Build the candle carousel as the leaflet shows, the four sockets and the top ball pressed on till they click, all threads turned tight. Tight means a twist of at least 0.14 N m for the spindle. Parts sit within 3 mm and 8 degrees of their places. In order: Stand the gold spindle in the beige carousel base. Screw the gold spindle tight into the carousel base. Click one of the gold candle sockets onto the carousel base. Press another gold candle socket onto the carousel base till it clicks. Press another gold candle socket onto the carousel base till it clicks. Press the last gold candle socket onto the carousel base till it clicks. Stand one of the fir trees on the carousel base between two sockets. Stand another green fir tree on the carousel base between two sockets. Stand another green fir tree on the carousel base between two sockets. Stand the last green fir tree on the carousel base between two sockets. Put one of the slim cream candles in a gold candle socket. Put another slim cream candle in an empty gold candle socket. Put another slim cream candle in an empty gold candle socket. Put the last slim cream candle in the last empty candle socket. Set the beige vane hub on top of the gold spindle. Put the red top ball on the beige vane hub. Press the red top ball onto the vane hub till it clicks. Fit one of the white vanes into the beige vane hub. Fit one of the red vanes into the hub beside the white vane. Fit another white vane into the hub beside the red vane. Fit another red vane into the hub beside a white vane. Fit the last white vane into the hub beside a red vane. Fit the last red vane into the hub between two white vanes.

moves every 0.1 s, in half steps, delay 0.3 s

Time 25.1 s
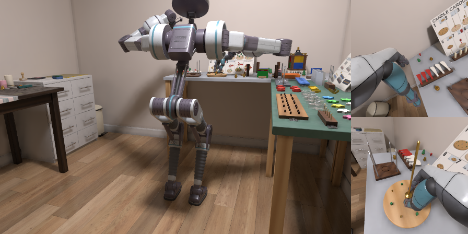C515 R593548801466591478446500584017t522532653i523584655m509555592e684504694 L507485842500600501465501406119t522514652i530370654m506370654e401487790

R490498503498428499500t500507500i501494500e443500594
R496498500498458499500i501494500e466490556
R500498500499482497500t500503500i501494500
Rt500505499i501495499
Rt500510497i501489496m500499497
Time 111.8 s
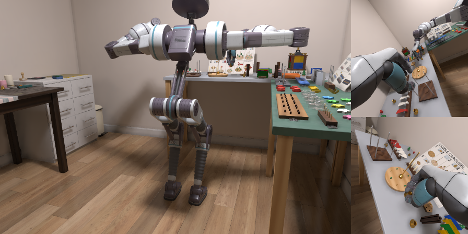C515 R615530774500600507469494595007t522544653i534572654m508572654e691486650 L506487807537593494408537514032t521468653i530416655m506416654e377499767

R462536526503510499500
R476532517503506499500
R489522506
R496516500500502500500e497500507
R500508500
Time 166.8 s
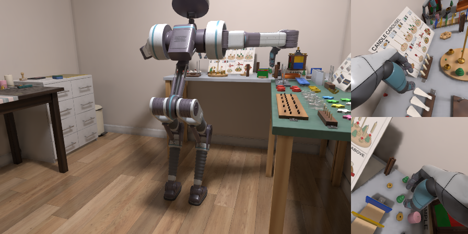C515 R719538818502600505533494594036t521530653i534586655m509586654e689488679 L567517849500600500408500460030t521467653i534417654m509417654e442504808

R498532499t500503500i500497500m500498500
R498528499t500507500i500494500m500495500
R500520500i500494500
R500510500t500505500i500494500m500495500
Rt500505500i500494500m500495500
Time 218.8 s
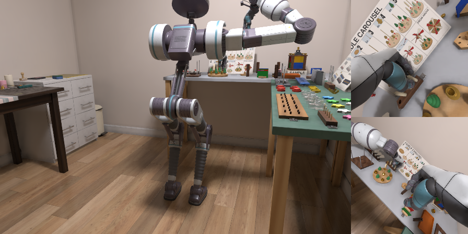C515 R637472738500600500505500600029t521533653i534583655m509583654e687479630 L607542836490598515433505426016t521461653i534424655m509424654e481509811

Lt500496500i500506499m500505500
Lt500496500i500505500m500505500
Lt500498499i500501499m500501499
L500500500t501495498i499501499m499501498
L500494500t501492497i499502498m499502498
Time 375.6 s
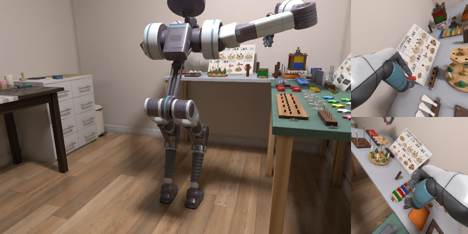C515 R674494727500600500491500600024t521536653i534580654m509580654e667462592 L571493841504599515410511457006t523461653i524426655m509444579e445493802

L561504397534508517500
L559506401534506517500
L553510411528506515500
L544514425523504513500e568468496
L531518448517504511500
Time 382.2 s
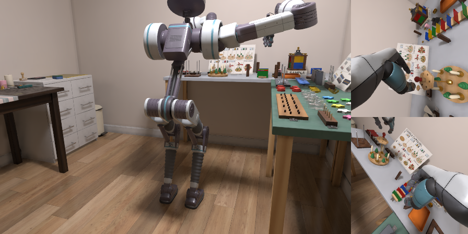C515 R674494727500600500491500600024t521536653i534580654m509580654e667462592 L595491799490584553406510466020t521471653i523414655m509446593e473479803

L495488509471490476500
L495490509470490478500e474528501
L495490507472490479500e474530501
L495490507474492479500
L498494506477492483500
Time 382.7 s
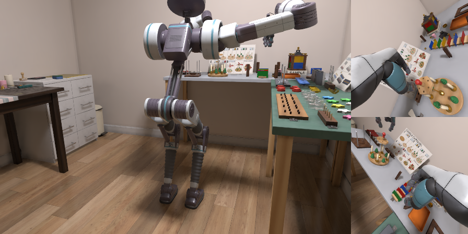C515 R674494727500600500491500600024t521536653i534580654m509580654e667462592 L594488800505596529413518455020t521471653i523414655m509446593e468488804

L498494506483494487500
L499496504490496492500
hold
hold
Li500499500
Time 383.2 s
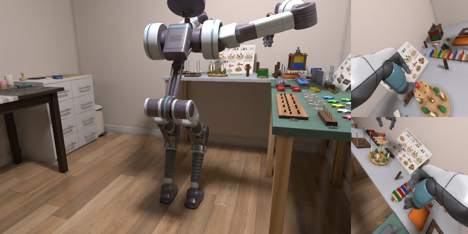C515 R674494727500600500491500600024t521536653i534580654m509580654e667462592 L594486801520598508420521444020t521471653i523414655m509446593e464495803

Lt519492500i500491501m499498504
Lt549471491i499455495m498486539
Lt562447473i508427479m496433562
Lt544430453i510431471m498379534
Lt503427445i513460475m500383490
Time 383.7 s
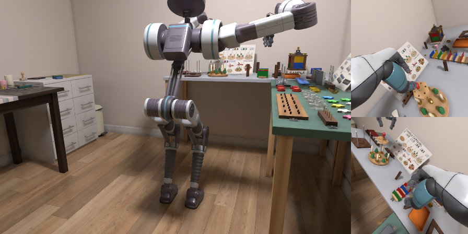C515 R674494727500600500491500600024t521536653i534580654m509580654e667462592 L594486801521598507420521444020t533467654i523408656m508445596e463496803

Lt485452463i509483486m501432469
Lt487480484i505491491m501487490
Lt499502503i498507507m500511509
Lt498517512i489545530m499560526
Lt487534516i488587534m500609500
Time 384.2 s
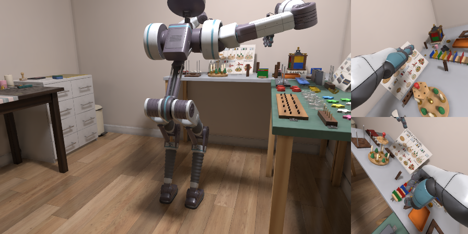C515 R674494727500600500491500600024t521536653i534580654m509580654e667462592 L594486801521598507420521444034t578375593i536328625m506314629e463496803

Lt471547510i494597518m502607459
Lt460553495i499564502m504564439
Lt469538491m502520459
L500500500498500499500t483518494m501504485
Lt490505496i501504499m500501496
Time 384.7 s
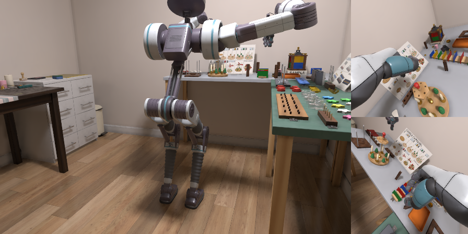C515 R674494727500600500491500600024t521536653i534580654m509580654e667462592 L594486801521598507420521444000t555414609i525421658m507437620e463496803

Lt497502498
L498506499
L494512498t499501499i500504499
L489520496i500504499
L487522495
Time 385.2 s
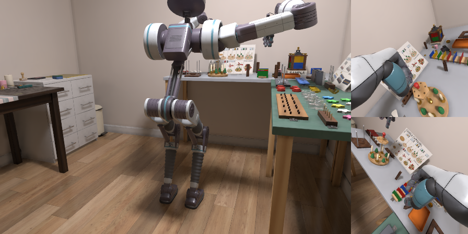C515 R674494727500600500491500600024t521536653i534580654m509580654e667462592 L594486801521598506420521443000t531445601i525436655m508446593e463496803

L489524496
L494522498
L498518499
L500512500
L500506500
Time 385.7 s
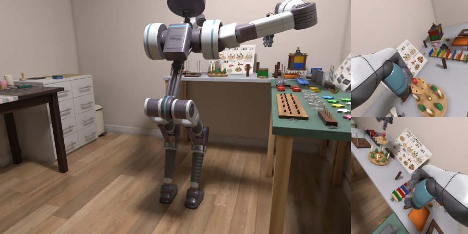C515 R674494727500600500491500600024t521536653i534580654m509580654e667462592 L591492800521598506420521443000t530446600i526440654m508446593e460500803

hold
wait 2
L500502500
L500504500
L500504500
L500504500
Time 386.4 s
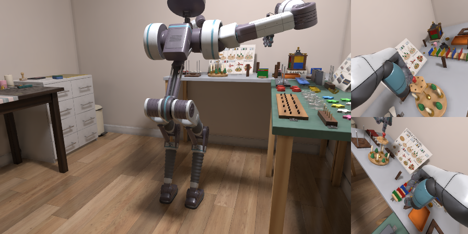C515 R674494727500600500491500600024t521536653i534580654m509580654e667462592 L591494800521598506420521443000t530446600i526440654m508446593e459502803

L500504500
L500504500
hold
Li500501500
hold
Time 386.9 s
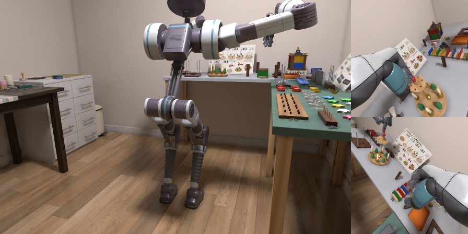C515 R674494727500600500491500600024t521536653i534580654m509580654e667462592 L591495800521598506420521443000t530446600i526440654m508446593e459502803

hold
L500500500
L500498500i500502500
L501496503504500495500
L503496503507500492500i500501500
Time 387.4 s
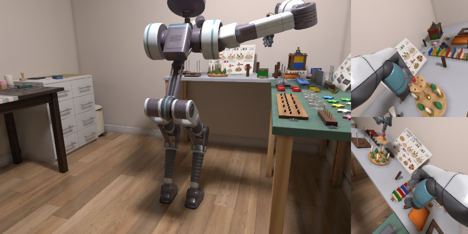C515 R674494727500600500491500600024t521536653i534580654m509580654e667462592 L591495800521598506420521443000t530445600i526440654m508446593e459502803

L504498506508500490500
L504498506505500491500
L503500503503500493500
L502500501501500496500
L500500500
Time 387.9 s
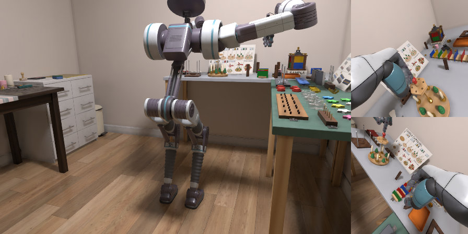C515 R674494727500600500491500600024t521536653i534580654m509580654e667462592 L592494801526596510421528445000t530446600i526441654m508446593e458504802

hold
hold
L500502500
L500504500
L500504500
L502504501
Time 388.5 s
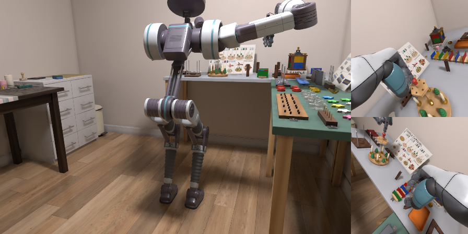C515 R674494727500600500491500600024t521536653i534580654m509580654e667462592 L593494801528595511422530445000t530445600i526441654m508446593e457505802

L502504501
L500504500
hold
L500502500
hold
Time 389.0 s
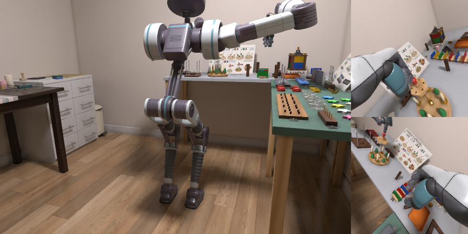C515 R674494727500600500491500600024t521536653i534580654m509580654e667462592 L593495801528595511422530445000t530445600i526441654m508446593e457506802

hold
Li500501500
hold
L500502500
L500504500i500501500
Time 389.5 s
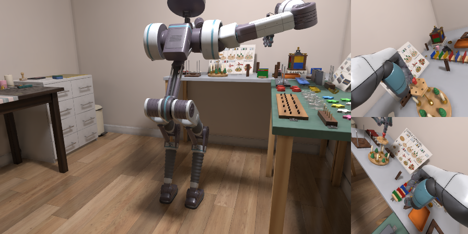C515 R674494727500600500491500600024t521536653i534580654m509580654e667462592 L593495801528595511422530445000t530445600i526441654m508446593e457506802

L500506500
L502508501e496496500
L502508501e496496500
L502510501e498500499
Li500501500e498506499
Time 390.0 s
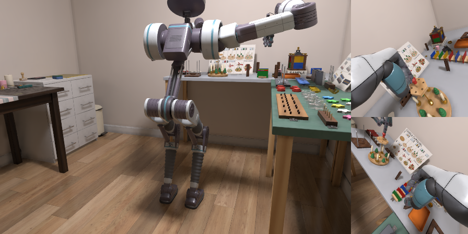C515 R674494727500600500491500600024t521536653i534580654m509580654e667462592 L593495801529595511422530445000t530446600i526441653m508446593e457506802

hold
Li500501500
hold
Li500501500
Li500499500
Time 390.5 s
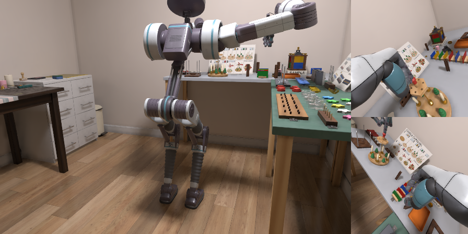C515 R674494727500600500491500600024t521536653i534580654m509580654e667462592 L593495801529595511422530445000t530446600i526441654m508446593e456506802

L501512503i500500499
L501514503
Li500499500
L502514501i500498501
hold
